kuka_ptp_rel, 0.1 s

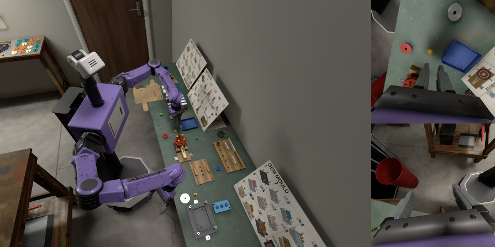R joints 131 55 43 98 -22 -141 41, 433 -407 205, -40 -40 -83, -70 72 0, 94. L joints 90 57 88 118 -61 -100 41, 456 185 126, 6 -7 -100, 76 65 0, 22. Torso joints 730. Base. Camera 567 -677 1171, -4 63 -78, 99 11 4

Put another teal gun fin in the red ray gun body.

R: PTP_REL {A1 0.03, A2 0.01, A3 -0.01, A4 0.05, A5 0.00, A6 0.00, A7 0.03}
L: PTP_REL {A1 0.06, A2 4.12, A3 -0.10, A4 1.33, A5 -0.19, A6 -0.42, A7 2.30}
